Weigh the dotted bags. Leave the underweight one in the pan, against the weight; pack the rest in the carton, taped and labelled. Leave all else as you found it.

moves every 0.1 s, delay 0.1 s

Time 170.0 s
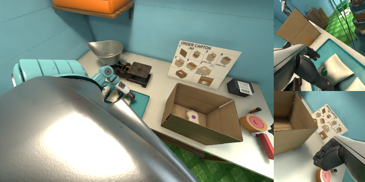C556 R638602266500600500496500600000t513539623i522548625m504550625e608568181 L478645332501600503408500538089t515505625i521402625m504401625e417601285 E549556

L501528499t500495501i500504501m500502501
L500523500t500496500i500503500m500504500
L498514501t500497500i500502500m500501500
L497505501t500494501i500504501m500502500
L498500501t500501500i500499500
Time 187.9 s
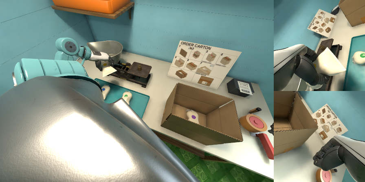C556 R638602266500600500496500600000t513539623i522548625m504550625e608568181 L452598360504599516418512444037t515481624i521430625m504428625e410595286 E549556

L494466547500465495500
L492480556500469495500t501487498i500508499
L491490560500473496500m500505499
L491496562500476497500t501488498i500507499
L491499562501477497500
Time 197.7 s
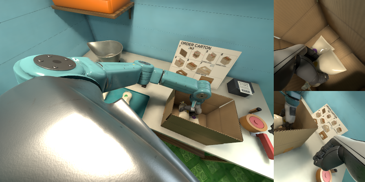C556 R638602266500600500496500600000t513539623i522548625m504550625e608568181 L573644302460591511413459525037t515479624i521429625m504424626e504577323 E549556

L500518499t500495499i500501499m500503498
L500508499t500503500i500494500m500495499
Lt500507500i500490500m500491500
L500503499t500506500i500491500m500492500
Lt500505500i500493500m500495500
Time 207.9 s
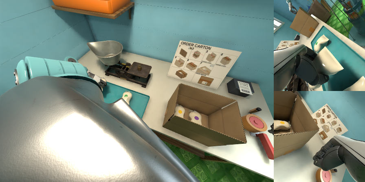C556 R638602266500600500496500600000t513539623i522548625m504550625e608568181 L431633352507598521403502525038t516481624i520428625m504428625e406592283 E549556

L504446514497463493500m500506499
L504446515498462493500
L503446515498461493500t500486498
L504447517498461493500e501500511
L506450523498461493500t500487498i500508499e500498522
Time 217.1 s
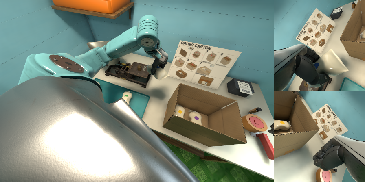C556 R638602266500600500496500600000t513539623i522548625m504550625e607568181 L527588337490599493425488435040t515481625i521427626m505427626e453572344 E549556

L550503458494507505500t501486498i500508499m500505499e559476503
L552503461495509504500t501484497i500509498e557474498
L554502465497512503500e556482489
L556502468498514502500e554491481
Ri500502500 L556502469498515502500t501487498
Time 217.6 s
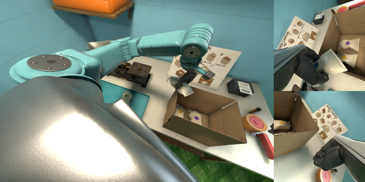C556 R638602266500600500496500600000t513539623i522548625m504550625e607568181 L554590314477596487418474449038t515480624i521429625m505427626e486561344 E549556

L556503469498515501500i499507499
L556503469498516501500
L555506471498516500500t501488498
L549518474499519498500i500507499
L539532478499521495500t501489498
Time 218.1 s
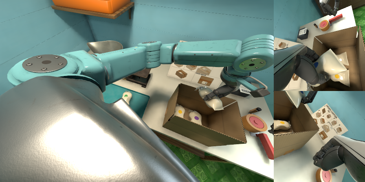C556 R638602266500600500496500600000t513539623i522548625m504550625e607568181 L581591300469595492409468472038t515480625i521428626m505427626e513556327 E549556

L522546487499522492500i500506499
L509554494499522489500m499504499
Ri500503500 L503558498498521489500t501490499e482532503
L502558499498519490500e484530500
L502557499499514492500e487528495
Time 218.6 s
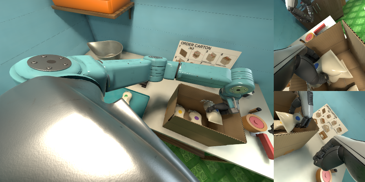C556 R638602266500600500496500600000t513539623i521548625m504550625e608568181 L596616291480598502403480513039t515481625i521427626m504427626e514567319 E549556

L501553499499509494500t501488498e492525490
L500543500e495518488
L499533501t501489498i500506499e498512489
L500518500t501494499i500502499m500500499e500507494
Ri501503500 L500507500t501502500i500495500m500495500
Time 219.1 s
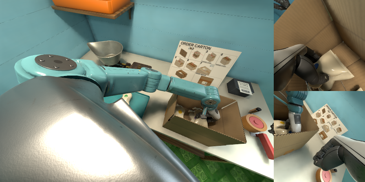C556 R639602266500600500496500600000t513539623i521548625m504550625e608568181 L597642291488599503405488528039t515481625i521427626m504427626e511578314 E549556

L499503501t500506500i500491500m500492500
Lt500506500i500492500m500493500
Lt500504499i500494499m500495499
Li500498500m500498500
hold
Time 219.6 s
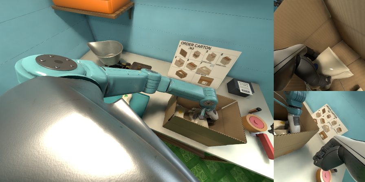C556 R638602266500600500496500600000t513539623i522548625m504550625e608568181 L597643291489599503405488528057t515489625i521417625m504417625e511579314 E549556

L500497500i500501500m500501500
L500483500
L500466500t500503500i500497500m500497500
L499451501500499500500t500509500i500491500m500491500
L498441501500498500500t500514500i500486500m500486500
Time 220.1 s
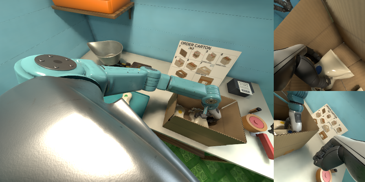C556 R638602266500600500496500600000t513539623i522548625m504550625e608568181 L597636291489599503405488527059t515491624i521417625m504417625e510577317 E549556

L497437502500498499500t500514500i500486500m500486500
L495437502500497499500e501473517
L490439505499497499500e497473519
L482444510499497499500
L465463519499498498500
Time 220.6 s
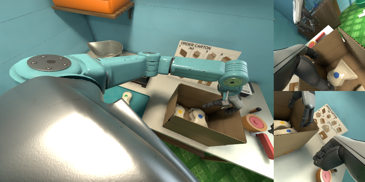C556 R638602266500600500496500600000t513539623i522548625m504550625e607568181 L595606292491600503403490523092t515507624i521400625m504400625e510564327 E549556

L449482527499500498500
L440496532499501498500
L439502533499501498500
L439504532499501498500
L439504532499502499500
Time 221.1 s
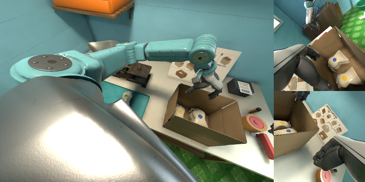C556 R638602266500600500496500600000t513539623i522548625m504550625e608568181 L568593307497600501403497522093t515507624i521400625m504400625e484564343 E549556

L438505532499502499500e424490512
L442505529500501499500
L463504517500501499500
hold
L500501501
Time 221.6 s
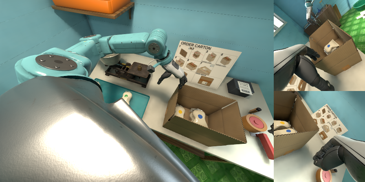C556 R639602266500600500496500600000t513539623i522548625m504550625e608568181 L540594321501600501403501524093t515507624i521400625m504400625e449560349 E549556

Ri500502500
hold
hold
hold
L500501501
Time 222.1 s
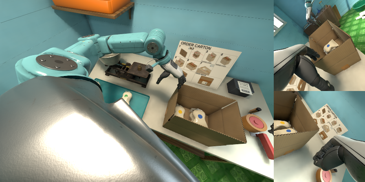C556 R639602266500600500496500600000t513539623i521548625m504550625e608568181 L539595322500600501403500525093t515507624i521400625m504400625e448560349 E549556

L500501504500501500500e500504499
L500501506500502500500e499507498
Ri501503500 L500502508500503499500e498510496
L499503511501503499500e497512495
L497505513501503499500e496514494
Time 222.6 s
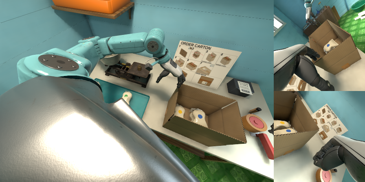C556 R639602266500600500496500600000t513539623i522548625m504550625e607568181 L539595324501600501404501527093t515507624i521400625m504400625e448563348 E549556

L495506516500503499500e494516493
L493507518499504499500e493516492
L490509521500504498500e491518489
L486511523500503498500e489520487
L482514525499503498500e487520486
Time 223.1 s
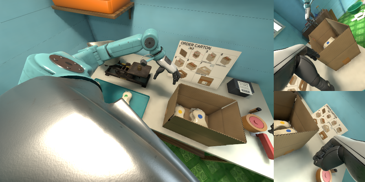C556 R638602266500600500496500600000t513539623i522548625m504550625e607568181 L536599333504600501406503534093t515507624i521400625m504400625e444571343 E549556

L477517527499503498500e485520484
L471519529499503498500e483519482
L464522529499502498500e480517480
L457524528500502498500e478516478
L451525527500501498500e476514476
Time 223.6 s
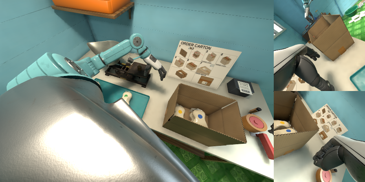C556 R638602266500600500496500600000t513539623i522548625m504550625e607568181 L522608348508600498408509539093t515507624i521400625m504400625e435582334 E549556

L444526525500500498500e474510475
L438525522501500498500e473507474
L433523518502500498500e472504474
L429521515503499499500e471500474
L426517512504499499500
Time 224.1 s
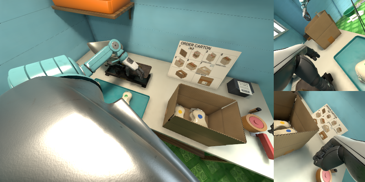C556 R639602266500600500496500600000t513539623i522548625m504550625e608568181 L495620360514599498409513539093t515507624i521400625m504400625e420587320 E549556

L425512507505499499500
Ri500502500 L425508503506498500500
L427503501507498501500e475488476
L430499499507499502500e476485478
L434495497507499502500e479485480
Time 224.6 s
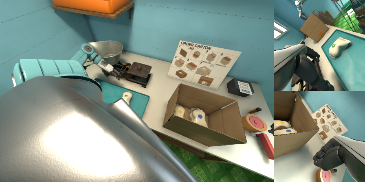C556 R639602266500600500496500600000t513539623i522548625m504550625e608568181 L450627365517598509408513538093t515507624i521400625m504400625e406584305 E549556

L440491495507499502500e481485481
L447489494507500502500e484485483
L455488494507500503500e487486486
Ri500503500 L462488495506500503500e489487488
L469489495505500502500e491489491
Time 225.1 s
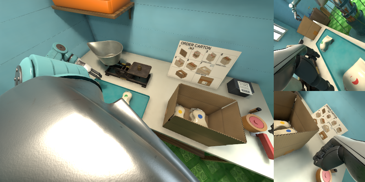C556 R639602266500600500496500600000t513539623i522547625m504550625e608568181 L419622363514596522408505538093t515507624i521400625m504400625e396576296 E549556

L477491496504500501500e494493493
L485494498503500501500e496494496
L492497499
L498499500500500501500
hold
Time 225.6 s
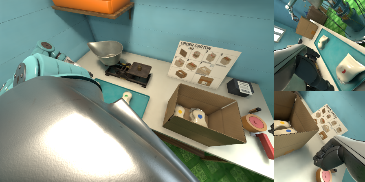C556 R639602266500600500496500600000t513539623i521548625m504550625e608568181 L407618361512595529408501538093t515507624i521400625m504400625e393572292 E549556

Ri501503500
hold
L500505500
L501521500
L501535499
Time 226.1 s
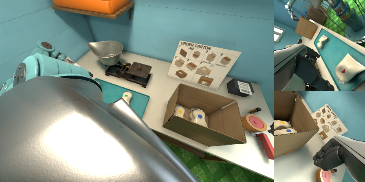C556 R639603266500600500496500600000t513539623i522548625m504550625e608568181 L407618362512595529408500538093t515507624i521400625m504400625e393572292 E549556

L501540499
L501540500
L501540499
L501539499t500496500i500504500m500504500
L501536500t500495501i500502500m500501500
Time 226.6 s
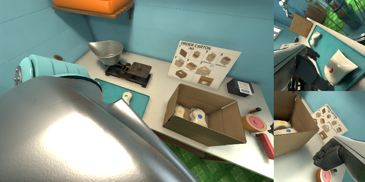C556 R639602266500600500496500600000t513539623i522548625m504550625e607568181 L408640361512595528408500538093t515507624i521400625m504400625e398579294 E549556

L501531500t500498500i501500500
L500527500t500497500i500501500m500501500
L499522500t500493501i500505501m500503500
L498511501t500498500i500503500
L497508500t501500500i500507500m500508500
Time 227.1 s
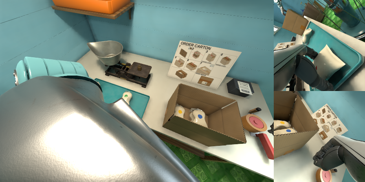C556 R638603266500600500496500600000t513539623i522548625m504550625e607568182 L408655362512595529407500538085t514503624i521403626m504403625e403584299 E549556

Li500510499m500512500
L498507501i500511500m500512500
Li500512500m500512500
Li500513500m500512500
Li500512500m500512500
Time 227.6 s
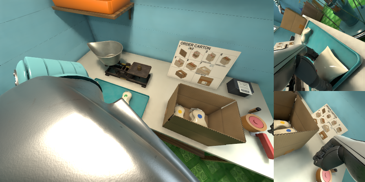C556 R638603266500600500496500600000t513539623i522548625m504550625e607568182 L407655362510595530407498538073t512503624i521416625m504415625e403584299 E549556

Lt503494501i500501500m501501500
L499505500t504485501i500503499m501501499
Lt504478501i500507498m500503498
Lt505477501i500510499m500506499
hold
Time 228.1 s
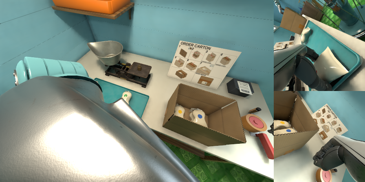C556 R638603266500600500496500600000t513539623i522548625m504550625e607568182 L407655362510595530407498538066t511502624i521423625m504420625e403584299 E549556

hold
Lt505478500i500506499m500505499
Ri500502500
Lt505478500i500506499m500505499
Lt505478500m500505499
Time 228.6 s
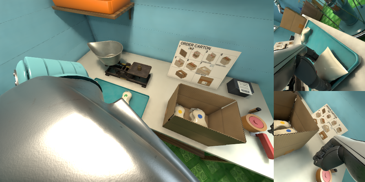C556 R639603266500600500496500600000t513539623i522548625m504550625e607568182 L406655362509595530407497537061t511500624i521427625m504423625e403584299 E549556

Li500507499m500506499
L502499498
L502480498
L502459500498499497500t505479500i500506499m500506499
L503445502499493497500t502482499i499508499m500507499
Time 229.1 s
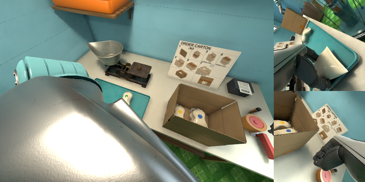C556 R639602266500600500496500600000t513539623i521548625m504550625e608568181 L407652361510595529407499538052t514493624i521428625m504424625e402583297 E549556

Ri501503500 L504443504498485496500t501482498i499509498m500508498e485487481
L506445507497475494500t501483498i500510498m500508498e489492479
L508446511497468493500t501483498i500511498m500509498e493496478
Ri500503500 L509446511496464492500t501483498e495497478
L509446511496462492500m500509498
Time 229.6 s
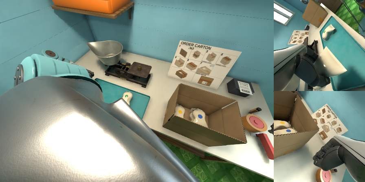C556 R638602266500600500496500600000t513539623i522548625m504550625e608568181 L409623365508596529400507503045t515488624i521430625m504427625e395578287 E549556

L509446512496462492500t501483498i500510498
L511447514496462492500t501483498
L514450519496462492500m500508499e500500503
L519456527497462492500t501482498i499509498e502501517
L527469538497466492500i499510498e501495531
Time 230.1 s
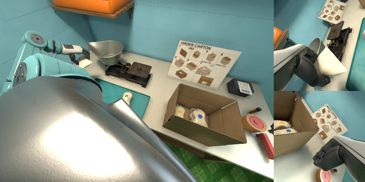C556 R639602266500600500496500600000t513539623i521548625m504550625e608568181 L415594372501597524424517437041t516487624i521433625m504429625e393576282 E549556

L534481547497470493500m501508498
L536491551498474495500t500483498i500509498
L537497552498477495500t500485498i500508498
L537500551498478495500t500487498
L534506548498480496500t500488499i500506499m500506498
